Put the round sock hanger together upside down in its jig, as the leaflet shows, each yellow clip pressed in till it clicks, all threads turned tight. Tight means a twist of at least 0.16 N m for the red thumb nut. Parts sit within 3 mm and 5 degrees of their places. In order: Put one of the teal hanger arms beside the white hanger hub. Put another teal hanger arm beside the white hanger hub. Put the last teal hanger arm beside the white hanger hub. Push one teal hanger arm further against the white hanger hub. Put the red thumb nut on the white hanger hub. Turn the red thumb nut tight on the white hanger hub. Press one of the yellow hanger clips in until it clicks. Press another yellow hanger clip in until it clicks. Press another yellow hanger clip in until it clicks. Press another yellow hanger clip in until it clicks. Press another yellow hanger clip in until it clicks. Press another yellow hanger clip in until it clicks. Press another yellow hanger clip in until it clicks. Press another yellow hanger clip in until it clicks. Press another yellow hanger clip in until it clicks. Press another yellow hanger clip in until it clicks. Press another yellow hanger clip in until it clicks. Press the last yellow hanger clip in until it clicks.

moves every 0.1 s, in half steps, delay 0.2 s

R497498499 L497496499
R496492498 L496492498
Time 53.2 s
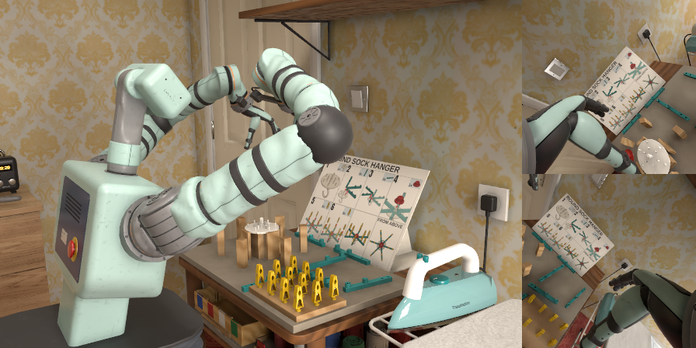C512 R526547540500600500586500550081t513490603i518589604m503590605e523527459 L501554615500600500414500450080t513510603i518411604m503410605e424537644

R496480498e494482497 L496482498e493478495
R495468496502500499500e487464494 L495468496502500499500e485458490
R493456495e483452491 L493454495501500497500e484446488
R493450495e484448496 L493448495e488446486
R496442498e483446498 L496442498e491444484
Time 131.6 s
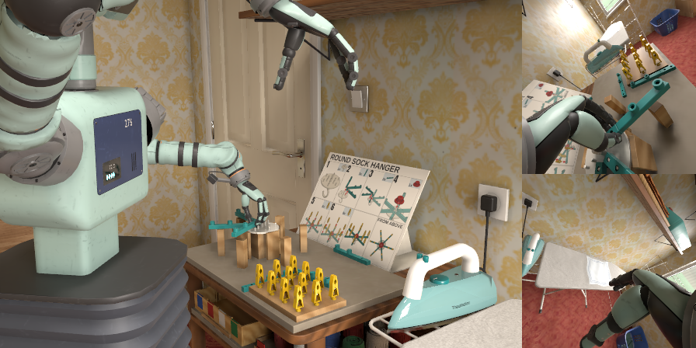C512 R518506439500600500598500479081t513490603i518589604m503590605e449479387 L493608615497600495413500549009t512471604i517450605m504449605e404553622

L499506498
L499508498
L497510499
L497506499
L499502498
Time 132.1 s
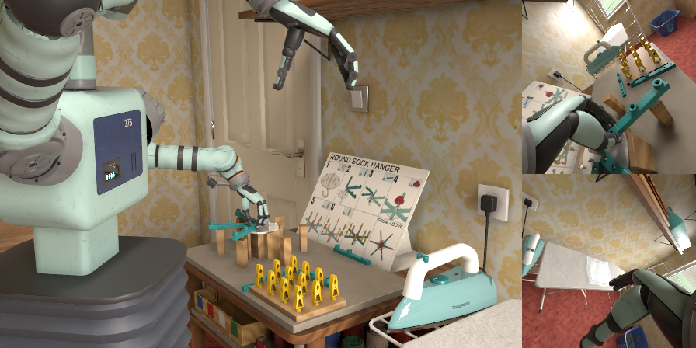C512 R518506439500600500598500479081t513490603i518589604m503590605e449479387 L493611615500600495413502550009t512471604i517450605m504450605e404556621

hold
hold
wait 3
L499496498t500492498i500505498m500503499
Lt500501500i500501500m500501500
Li500499500m500499500
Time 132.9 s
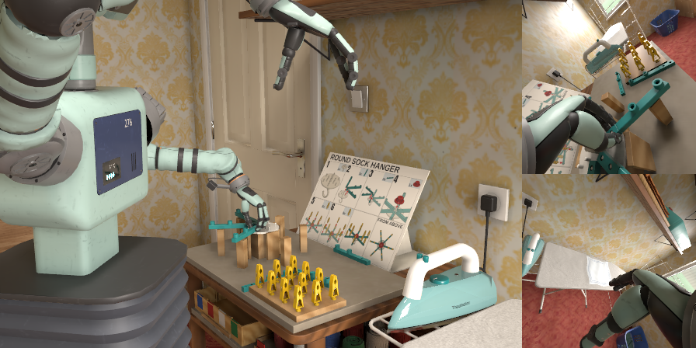C512 R518506439500600500598500479081t513490603i518589604m503590605e449479387 L493613615500600495413502550009t512471604i517450605m504450605e404557621

L499492498t500501500i500498500m500498500
L500472500500498500500t500501500i500498500m500497500
L506452499500494500500t500502500i500497500m500497500
L525452488501480502500t500505500i500495500m500495500e511476515
L542464473501468502500e522486515
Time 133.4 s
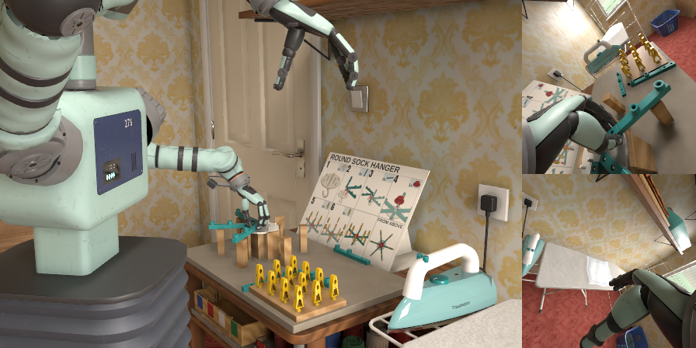C512 R518506439500600500598500479081t513490603i518589604m503590605e449479387 L493610615500600495413502549014t512474605i517448605m504447605e403555621

L543482455503464501500t501503500e525496511
L535498436503462501500e525512504
L524508429501462502500e525530495
L518514427501462502500e526552485
L513518430502462499500e526568473
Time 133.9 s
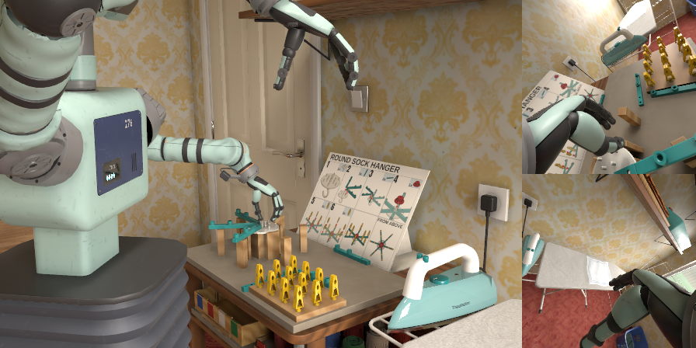C512 R518506439500600500598500479081t513490603i518589604m503590605e449479388 L503604606499600496403500523023t513478605i517443605m504443605e409553624

L510522430502462499500e528576464
L506526430503462501500e530580455
L501528430503462501500e526584441
L495532431502462499500e519584429
L490534434502462499500
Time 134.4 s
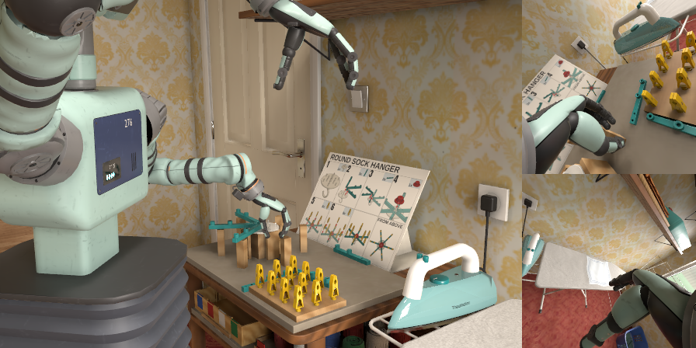C512 R518506439500600500598500479081t513490603i518589604m503590605e448479388 L507610587499600498401499487023t513479605i517443605m504442605e417571616

L482538441503464501500
L477540451503466501500
L478534466500476500500
L484526484500486500500
L491516496
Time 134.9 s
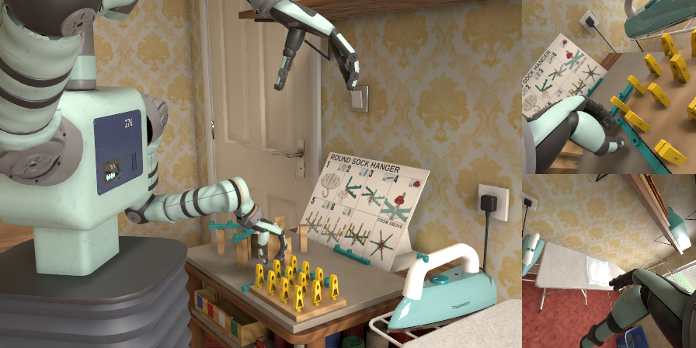C512 R518506439500600500598500479081t513490603i518589604m503590605e449479388 L503621570500600500412500453023t513479605i517443605m504442605e418591594

hold
L498498501
hold
hold
hold
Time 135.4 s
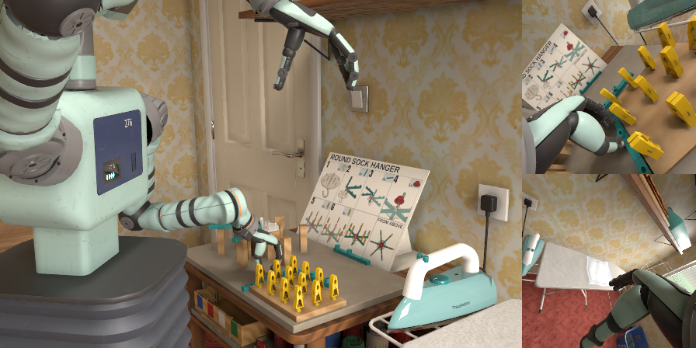C512 R518506439500600500598500479081t513490603i518589604m503590605e449479387 L502625568500600500415500448023t513479605i517443605m504442605e416593590

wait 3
L499498503
hold
hold
L497498499
hold
hold
L502506499
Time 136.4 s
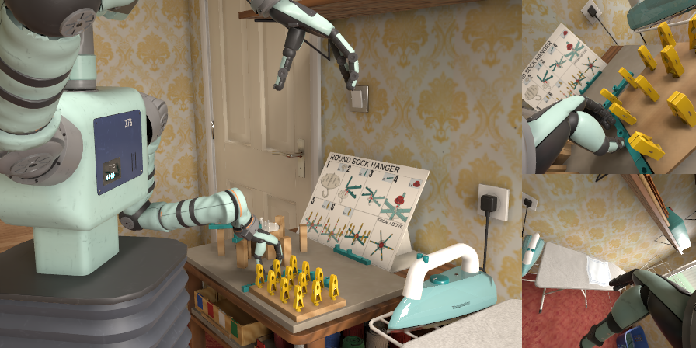C512 R518506439500600500598500479081t513490603i518589604m503590605e449479387 L502625568500600500415500448023t513479605i517443605m504442605e416593591

L503514498500498500500
L502514499
L499510498
L497504499
hold
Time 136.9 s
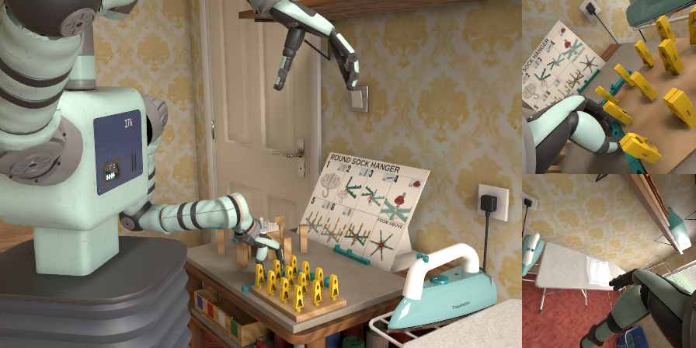C512 R518506439500600500598500479081t513490603i518589604m503590605e449479387 L502629568500600500415500447023t513479605i517443605m504442605e417593590

L498498501
hold
Lt500496500i500503500m500502500
L497498499t500493500i500505500m500508500
L497500499i500505500m500504500
Lt500494500i500505500m500505500
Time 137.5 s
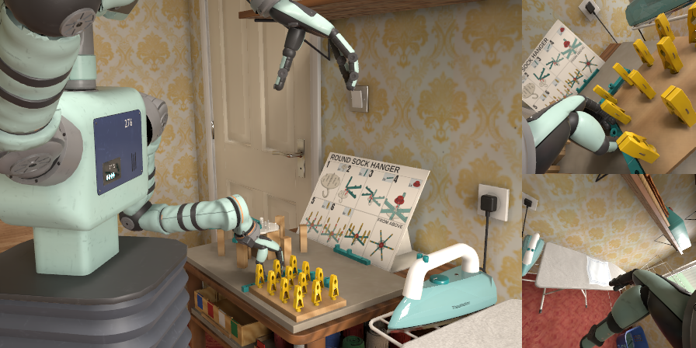C512 R518506439500600500598500479081t513490603i518589604m503590605e449479387 L502629568500600500415500447020t513477605i517444605m504444605e417593590

L498498501t500499500i500502500m499500500
Lt500495498i500503499m500502499e502496508
Lt500493498i500504499m500503500
Lt500494498
Lt500497499i500502499
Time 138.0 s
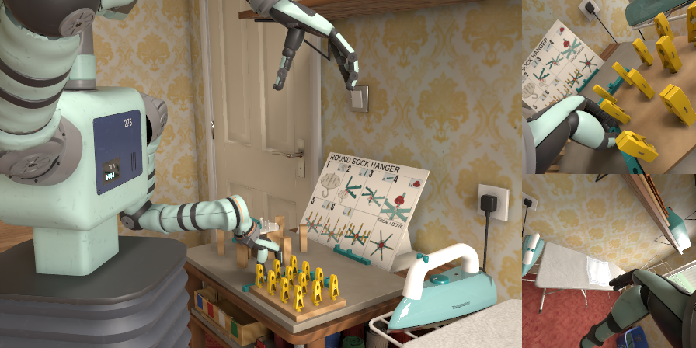C512 R518506439500600500598500479081t513490603i518589604m503590605e449479387 L502630568500600500415500447009t513470604i517450605m504449605e417593591

Lm500502499
L498494501
L499474503m500501499
L501450509
L509436532
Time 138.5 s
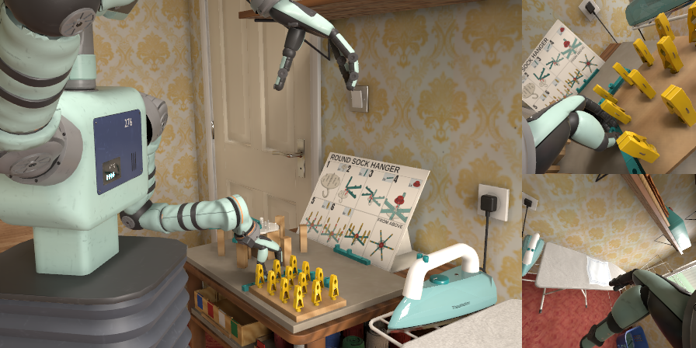C512 R518506439500600500598500479081t513490603i518589604m503590605e449479387 L502629568500600500415500447008t513470604i518450605m504450605e417592591

L517430557e519492526
L521434573t500495499i500502500m500502499e525484539
L525442580500502500500i500503500
L526450586502510499500
L526454589502516499500i500503499m500503499
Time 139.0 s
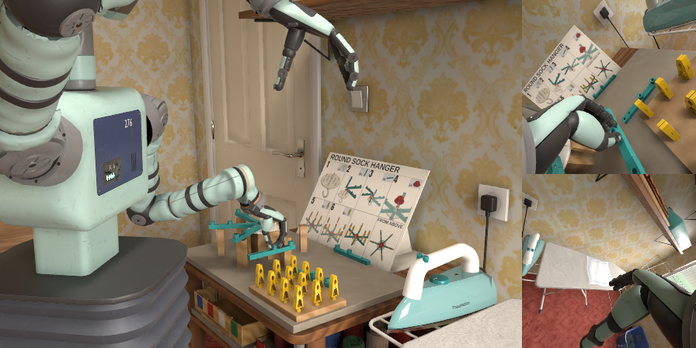C512 R518506439500600500598500479081t513490603i518589604m503590605e449479387 L507612581500600500415499447007t513470604i518450605m503450605e420591595

L526458589500524500500t501495499
L528462590500530500500
L528466593502530499500
L528474593501530497500
L526492586501528497500
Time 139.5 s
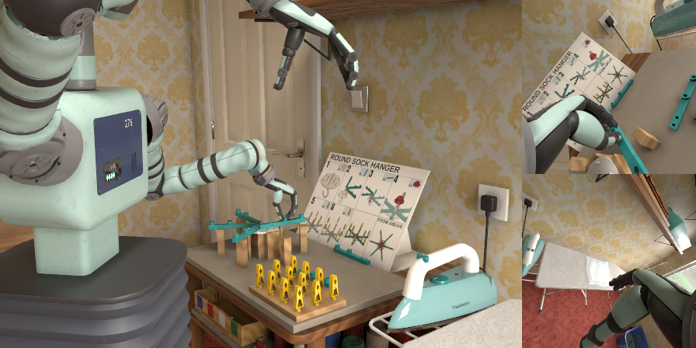C512 R518506439500600500598500479081t513490603i518589604m503590605e448479387 L515601606499600500406499466007t514470604i518451605m503450605e423578612

L522510575502526499500e515490510
L511526544502518499500
L501532513
L497518499
Lt499496498
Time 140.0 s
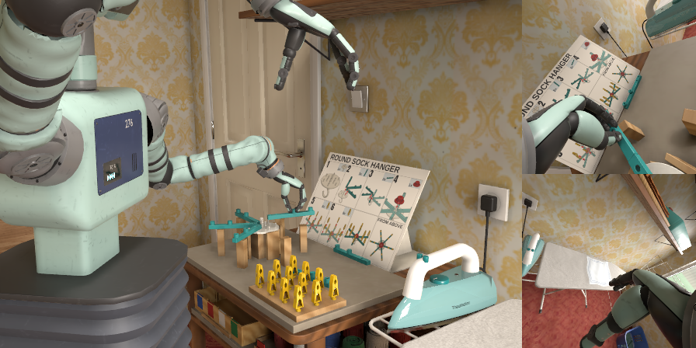C512 R518506440500600500598500479081t513490603i518589604m503590605e449479387 L521604625500600500401499488006t514470605i518451605m503450605e426571618

Lt499497499i500501500
L496498498
hold
hold
hold
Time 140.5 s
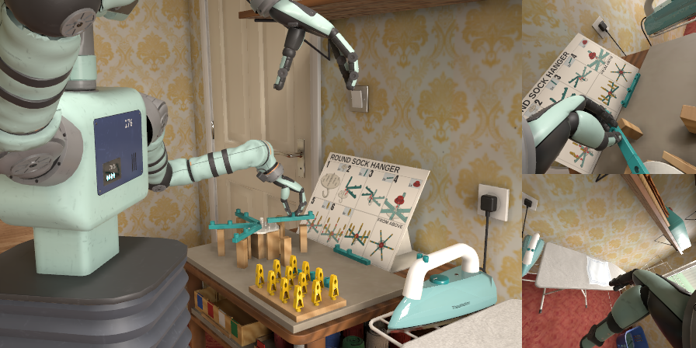C512 R518506439500600500598500479081t513490603i518589604m503590605e448479388 L521606625500600500401500488007t513470604i518451605m503450605e426573617

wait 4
L498496497
hold
hold
hold
L497494499499508498500
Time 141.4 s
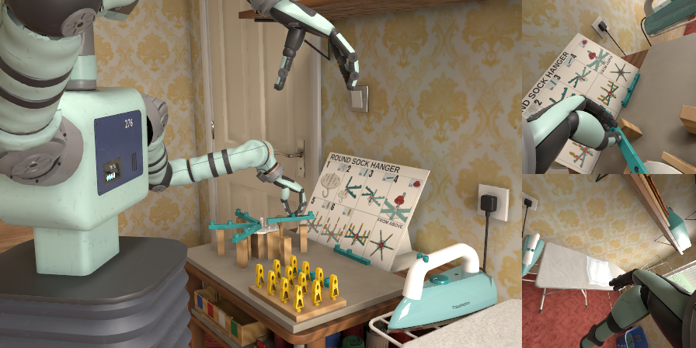C512 R518506439500600500598500479081t513490603i518589604m503590605e449479388 L521606624500600500401500488007t513470604i518451605m503450605e426573617

L497496499497514499500
L496498498497516499500
L496496498496518498500
L497496499496516498500
L497496499497512499500
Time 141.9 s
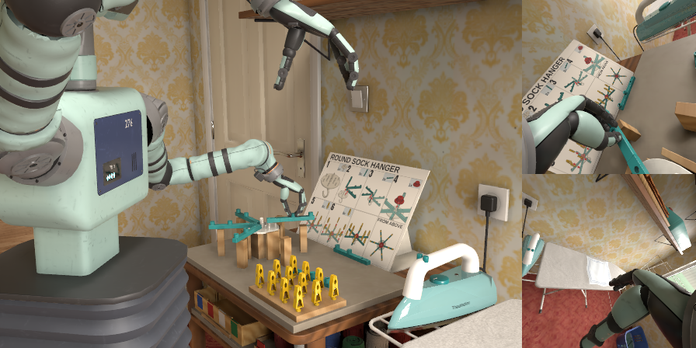C512 R518506439500600500598500479081t513490603i518589604m503590605e448479388 L521606624500600498400500498007t513470604i518451605m503450605e426572617

L496498498
L496500498500502500500
L496502498
L497504499
L499508498
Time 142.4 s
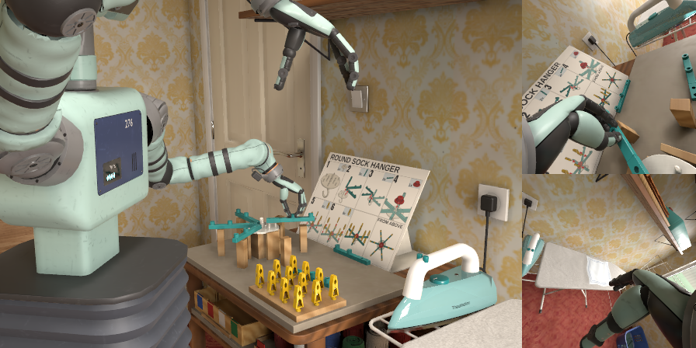C512 R518506439500600500598500479081t513490603i518589604m503590605e449479388 L521606624501600497400501506007t513470604i518451605m503450605e426571618

L498510497
L497506499
L497500499
hold
hold
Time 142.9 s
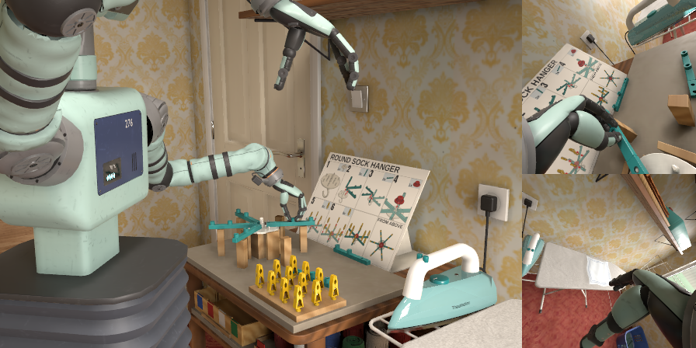C512 R518506439500600500598500479081t513490603i518589604m503590605e449479388 L521609624501600497400501506007t513470604i518451605m503450605e426573617

L497496499
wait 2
Lt499497499m500501499
L497494499t500499500i500501500m500501500
Lt500501500i500499500m500499500
Lt500502500i500498500m500499500
Lt500502500i500497500m500498500
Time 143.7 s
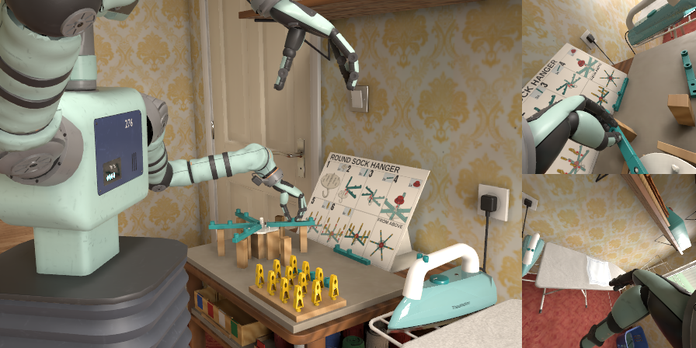C512 R518506439500600500598500479081t513490603i518589604m503590605e449479388 L521609624501600497400501506007t513470604i518450605m503450605e426573617

L498494497t500503500i500497500m500497500
Lt500505500i500496500m500496500
L497492499
L498474497500498500500
L498456488500492500500
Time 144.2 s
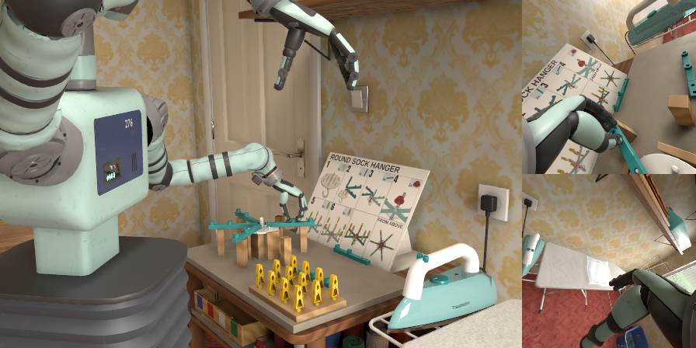C512 R518506439500600500598500479081t513490603i518589604m503590605e449479388 L521609624501600497400501506015t513474605i518447605m503446605e426572617

L497464458501480502500e496498500
L499480429501470502500
L498500416501466502500
L499518413501466502500
L500528415502464499500e518554455
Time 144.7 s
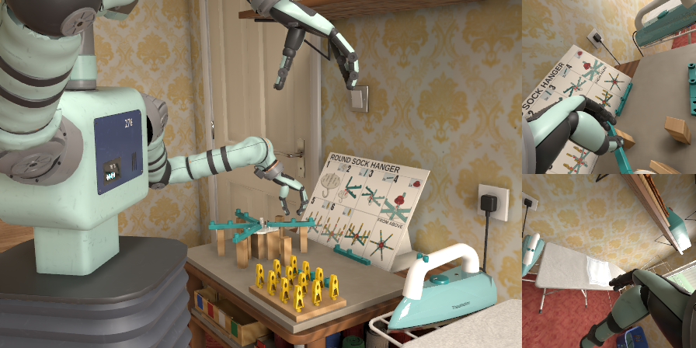C512 R518506440500600500598500479081t513490603i518589604m503590605e448479388 L521602616500600497400500491019t513477605i518445605m503444605e426572617

L500534419502464499500e522562441
L499540422501466502500
L498544428501466502500
L498552436500466500500
L500556447500470500500
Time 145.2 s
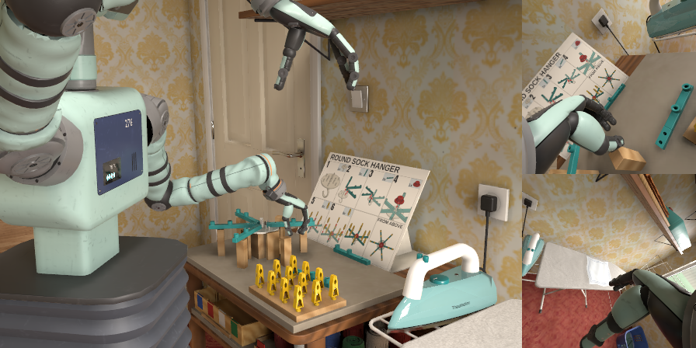C512 R518506439500600500598500479081t513490603i518589604m503590605e449479388 L521611593500600499409500459019t513477605i518445605m503444605e430586604

L497548467503478501500
L497534486503488501500
L498518497
L498504501
hold
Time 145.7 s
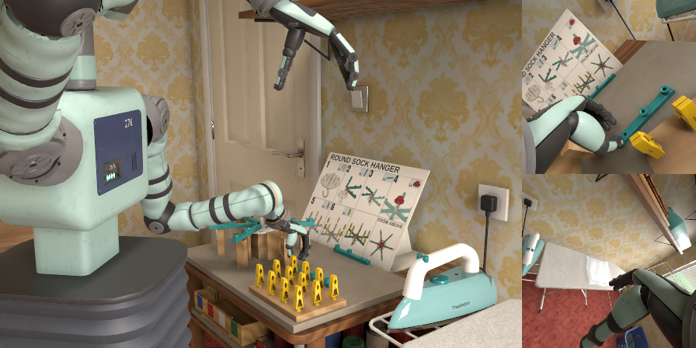C512 R518506439500600500598500479081t513490603i518589604m503590605e448479387 L521625581500600500421500438019t513477605i518445605m503444605e432595589

hold
hold
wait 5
L498498501
hold
L498498501500498500500
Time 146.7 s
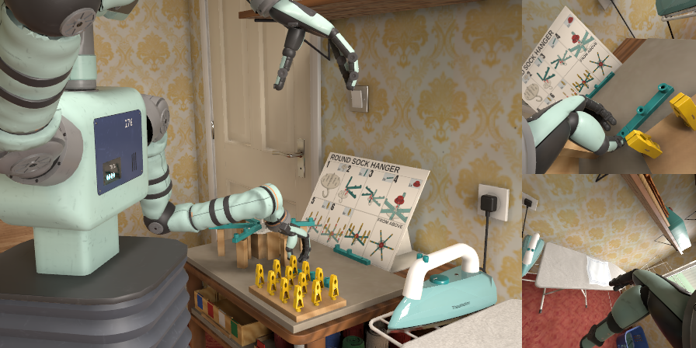C512 R518506439500600500598500479081t513490603i518589604m503590605e448479387 L521626582500600500421500438019t513477605i518445605m503444605e432595589

hold
hold
L502510499
L504524500
L503524501
L500518500
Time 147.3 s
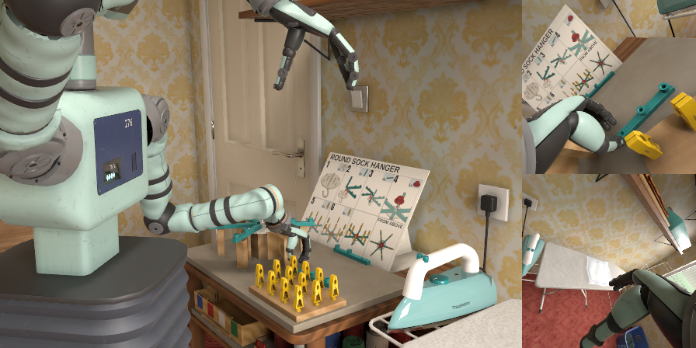C512 R518506439500600500598500479081t513490603i518589604m503590605e448479387 L521627582499600500422500437019t513477605i518445605m503444605e433595589

L497510499e500496507
hold
hold
hold
L497498499t500494500i500505500m500505500
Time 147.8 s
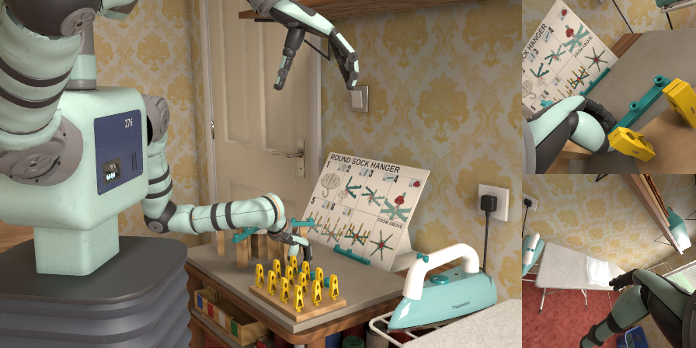C512 R518506439500600500598500479081t513490603i518589604m503590605e448479387 L522632582499600501422500437019t513477605i518445605m503444605e433595590

L499500498
Li500505500m500505500
Lt500499500i500506500m500505500
Lt500495499i499503499m500501500
L498498501t501488496i499506497m501502498
Lt502482493i499508496m501503498
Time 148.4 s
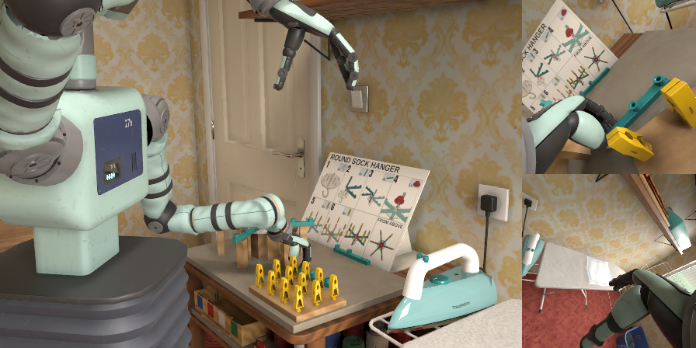C512 R518506439500600500598500479081t513490603i518589604m503590605e448479387 L522632582499600500422500437011t513473605i518450606m503449606e433595590

L498494501i500509497
L497474499i499511496m500505498
L497450502499500498500t501485495m500506498
L493426508499504498500t501486495
L489412518497506499500i500512496e505494513
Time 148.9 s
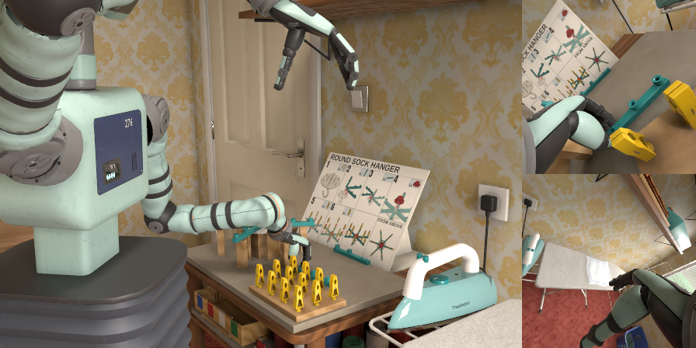C512 R518506439500600500598500479081t513490603i518589604m503590605e448479387 L522630582500600500422500437009t513470604i518449605m504449605e433595590

L480412534497506499500e499488526
L471418551499508498500
L463432565497508499500
L458450575497508499500
L454468581499508498500
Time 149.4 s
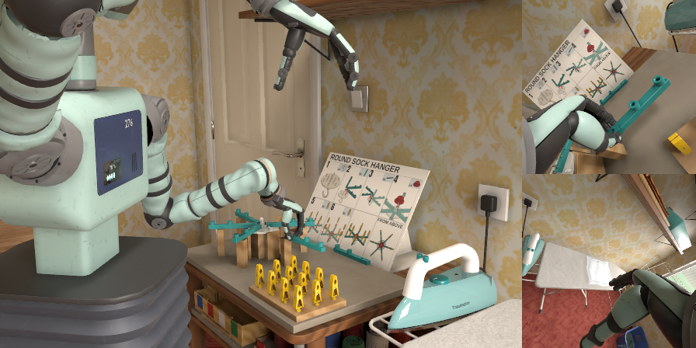C512 R518506439500600500598500479081t513490603i518589604m503590605e448479387 L518609589501600498419500442009t513471604i518450605m504449605e431593594

L453482582499506498500
L455502579499506498500
L461520568499506498500
L476530539499504498500
L491530512
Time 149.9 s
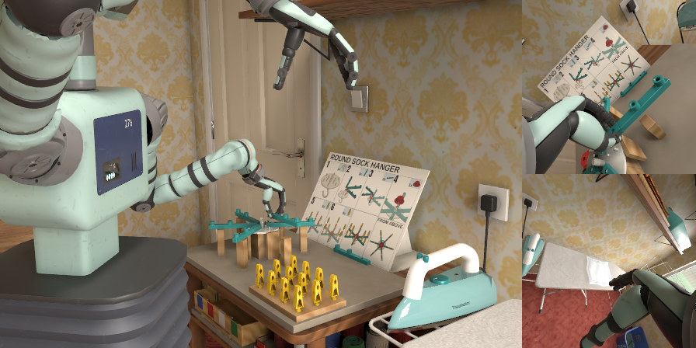C512 R518506439500600500598500479081t513490603i518589604m503590605e448479387 L506602611502600496415500448009t513471604i518450605m504449605e416583605

L497518502
hold
hold
L498496497
hold
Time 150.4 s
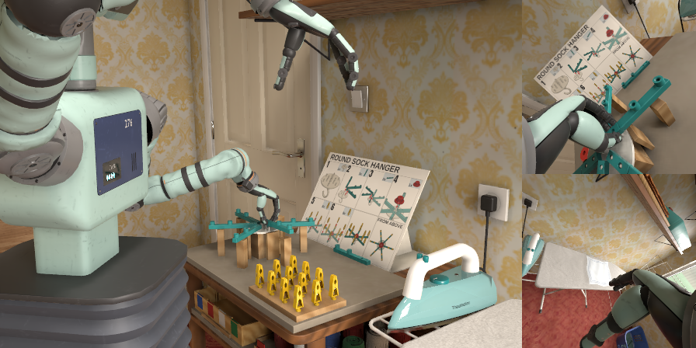C512 R518506439500600500598500479081t513490603i518589604m503590605e449479387 L504609616503600495414500449009t513471604i518450605m504449605e410583603

hold
hold
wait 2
L497500499507500496500
L496504498511500491500
L496504498508500493500
